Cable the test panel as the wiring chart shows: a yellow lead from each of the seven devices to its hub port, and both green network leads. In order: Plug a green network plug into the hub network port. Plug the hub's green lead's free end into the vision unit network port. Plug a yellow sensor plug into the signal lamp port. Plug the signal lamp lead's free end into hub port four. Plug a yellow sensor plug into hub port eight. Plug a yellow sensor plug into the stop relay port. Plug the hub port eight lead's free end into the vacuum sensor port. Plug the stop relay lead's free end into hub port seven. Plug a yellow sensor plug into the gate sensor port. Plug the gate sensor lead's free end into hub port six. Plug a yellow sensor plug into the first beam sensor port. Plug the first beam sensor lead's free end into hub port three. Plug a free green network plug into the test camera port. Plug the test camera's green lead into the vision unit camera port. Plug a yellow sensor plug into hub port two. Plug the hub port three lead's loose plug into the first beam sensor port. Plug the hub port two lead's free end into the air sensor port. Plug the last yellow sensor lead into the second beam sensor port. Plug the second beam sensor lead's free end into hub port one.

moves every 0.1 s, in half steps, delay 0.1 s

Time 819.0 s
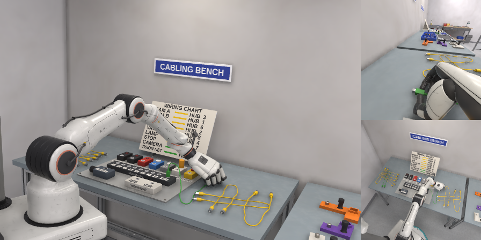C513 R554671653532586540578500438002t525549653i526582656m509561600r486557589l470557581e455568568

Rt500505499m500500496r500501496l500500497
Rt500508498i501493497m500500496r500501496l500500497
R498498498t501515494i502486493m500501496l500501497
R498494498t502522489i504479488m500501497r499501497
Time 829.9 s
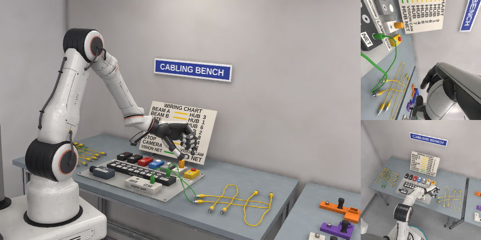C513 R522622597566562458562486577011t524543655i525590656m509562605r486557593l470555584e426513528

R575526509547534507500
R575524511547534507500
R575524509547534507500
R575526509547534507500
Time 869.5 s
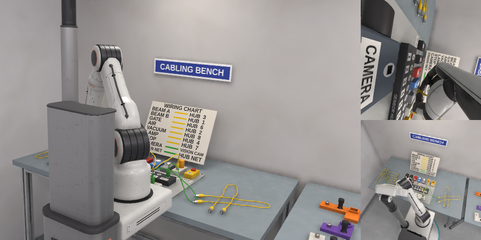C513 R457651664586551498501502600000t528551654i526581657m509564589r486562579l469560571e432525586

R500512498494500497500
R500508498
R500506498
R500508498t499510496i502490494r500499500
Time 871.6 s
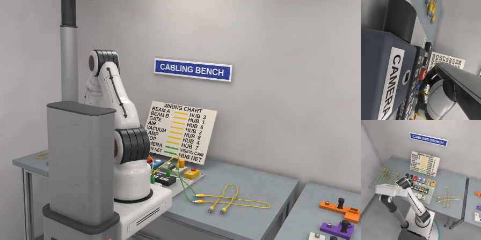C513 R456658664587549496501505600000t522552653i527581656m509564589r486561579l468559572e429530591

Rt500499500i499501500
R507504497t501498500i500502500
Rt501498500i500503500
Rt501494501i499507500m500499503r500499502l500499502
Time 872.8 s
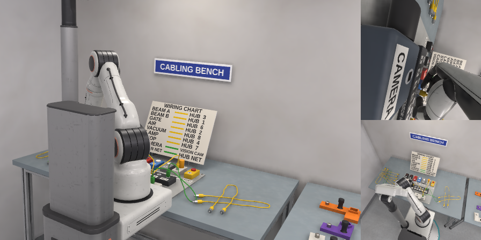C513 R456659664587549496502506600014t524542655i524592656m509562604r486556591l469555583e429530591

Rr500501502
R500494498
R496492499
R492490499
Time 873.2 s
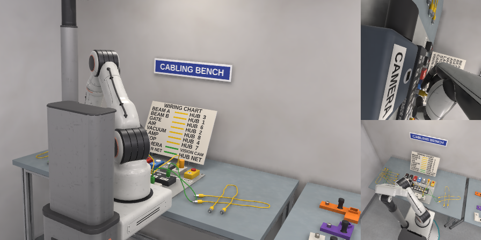C513 R456658664587549496501506600013t524542655i525591656m508561605r486557593l470555585e429530591

R484484500
R476474498r500500501
R474456500
R476438498
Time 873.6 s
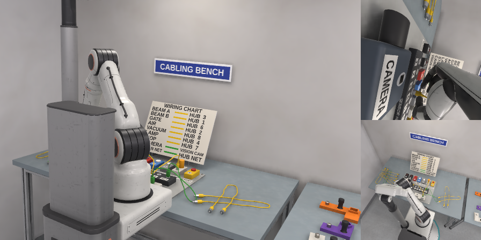C513 R453654664587549496501506600013t524542655i525591656m508561605r486557593l470555585e429528588

R486418496
R499404494
R518394487
R536392475
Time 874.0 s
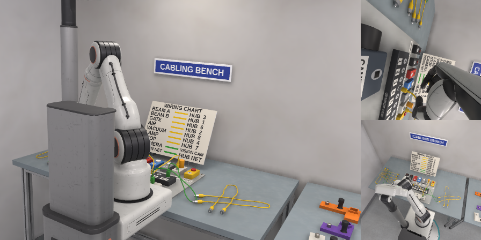C513 R449638664587549496501506600013t524542655i525591656m508561605r486557594l470555585e433520579

R556400464
R573408458
R588424450
R597436444
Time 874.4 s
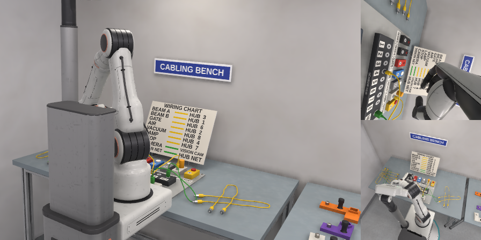C513 R460616657587549497501506600013t524542655i525591656m508561605r486557594l470555585e448509561

R598446442
R591450447
R571462460
R547476472
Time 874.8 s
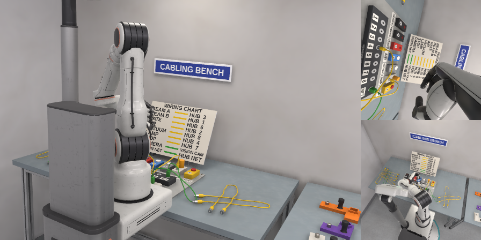C513 R480603645587549496501506600013t524542655i525591656m508561605r486557594l470555585e462505538

R522490487
hold
R502500500
R502500498500500500500
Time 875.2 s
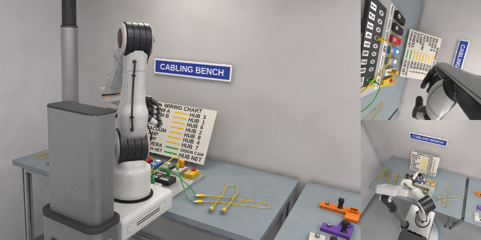C513 R486600642587549496501506600013t524542655i525591656m508561605r486557594l470555585e465505531

hold
hold
R505502497496504497500t500497500i500503500
R511504492490506497500t499491500i499508500
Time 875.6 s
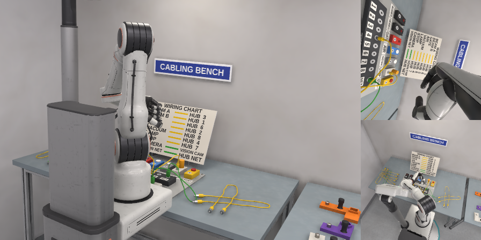C513 R486600642587549496501506600013t524542655i525591656m508561605r486557594l470555585e465505531

R520510487481510495500t497487507i497512507
R529514480473516494500t495486515i497516518
R536518475465520493500t499489518i498512518
R543520472460522494500
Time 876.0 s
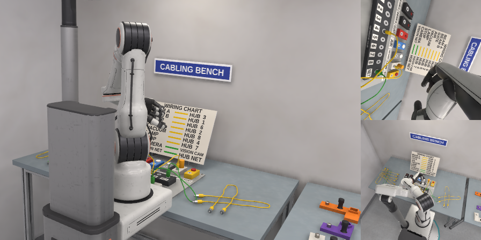C513 R490602638588544483510519598033t522529663i522605666m508561605r486557594l470555585e463505537

R545524470456524498500t501496506i500501503
R547524469454524499500t500496502
R547524469453522505500t499498501
R547524467456520510500t500502499
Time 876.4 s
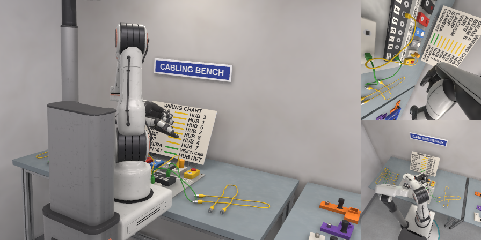C513 R500607630583532455527549583045t522521676i521612677m508561605r486557594l470555585e459506551

R547524467458518514500t500501500
R547524467459518518500
R547524469460516522500
R545522468464514525500
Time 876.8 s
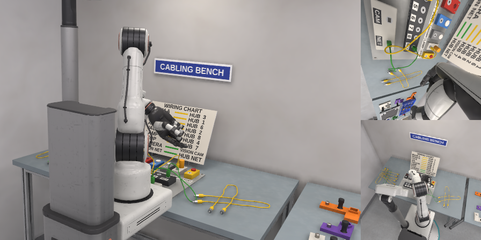C513 R509612622572521434530576557044t521521676i521612677m508561605r486557594l470555585e460509564

R545522468465514529500
R545522466469514532500
R545522466473512534500
R543520466476510537500
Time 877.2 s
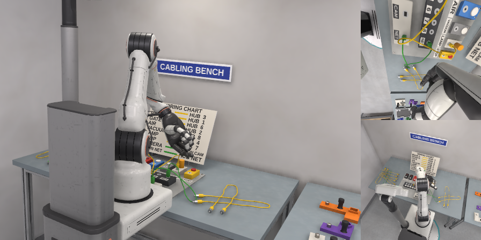C513 R518617615560516422516594531045t521521676i521612677m508561605r486557594l470555585e467513574

R543520468480510538500
R543522468484510540500
R543520468488508541500
R541520468490508541500
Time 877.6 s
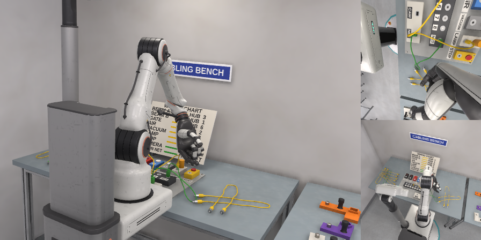C513 R527622607549519415489598516045t521521676i521612677m508561605r486557594l470555585e476517580

R541520468494508542500
R541518470498508542500
R541518470502506543500
R539518467504506541500
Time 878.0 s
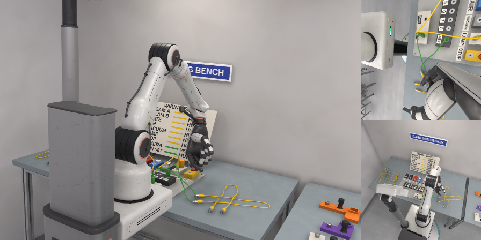C513 R535627600536528411459590512045t521521676i521612677m508561605r486557594l470555585e487521583

R539518467508506540500
R541518468512506540500
R539518467517506539500
R539518467519506537500
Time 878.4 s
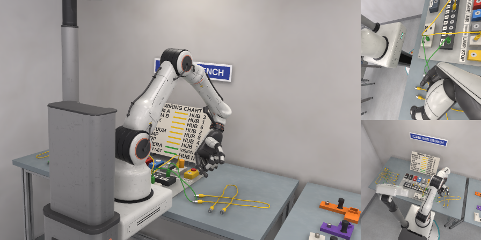C513 R543632594521543412433572520045t521521676i521612677m508561605r486557594l470555585e499525581

R539516469521506535500
R539518469523504534500
R539516469528504532500
R537516467530506531500
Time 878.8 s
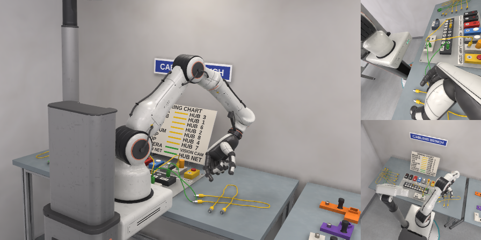C513 R551637588503561421418547532045t521521676i521612677m508561605r486557594l470555585e511530577

R537518467532506527500
R537520467535506525500
R533522470533506521500
R528526472528504516500
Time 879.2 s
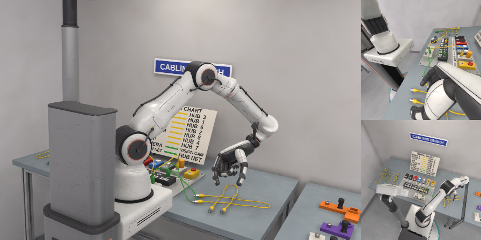C513 R558642582484578439412518545045t521521676i521612677m508561605r486557594l470555585e521535570

R518534476521502509500
R509538481515502506500
R500538486
R498534490502500500500
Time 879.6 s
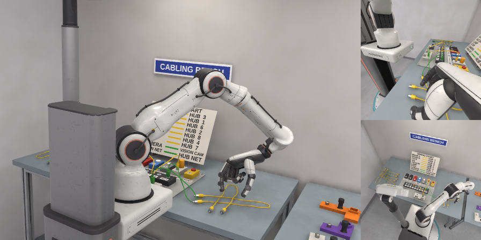C513 R562650578475585454413500549045t521521676i521612677m508561605r486557594l470555585e529541564

R495526495
R497514495
R496506497
hold
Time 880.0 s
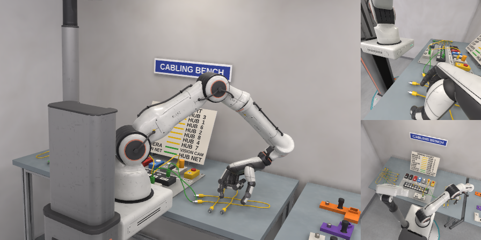C513 R562656577474585455413500549045t521521676i521612677m508561605r486557594l470555585e531544564

hold
hold
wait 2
R496498499
hold
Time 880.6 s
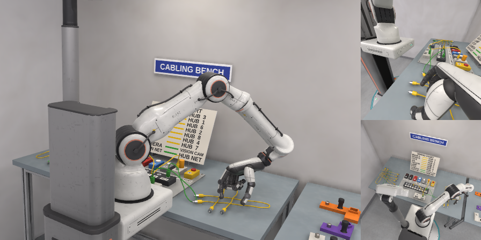C513 R562656577475586455413500549045t521521676i521612677m508561605r486557594l470555585e531544564

R496498499
hold
hold
R495506491
R490516482
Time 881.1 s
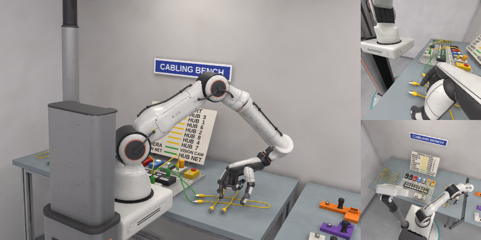C513 R561656577475586455413500549045t521521676i521612677m508561605r486557594l470555585e530543564

R486528474502498500500
R486534472502496498500
R491530478
R499524490
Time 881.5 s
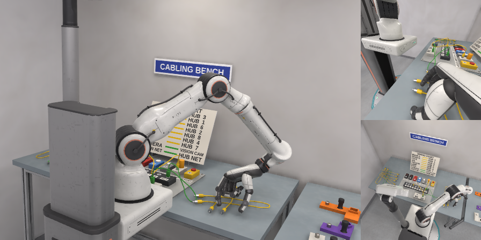C513 R559663571476586455412500547045t521521676i521612677m508561605r486557594l470555585e531544563

R509516491500500500500
R516506490
R520500487t498500500
R522500485
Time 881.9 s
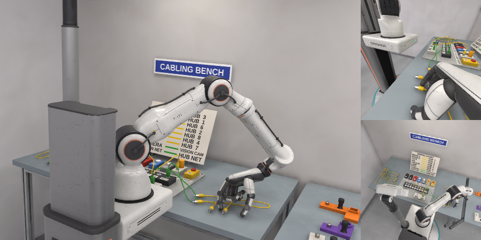C513 R562666570476586455412500547044t522522676i521612677m508561605r486557594l470555585e533547563

R520500487t497499499
R514500490t496498499
hold
R500500498
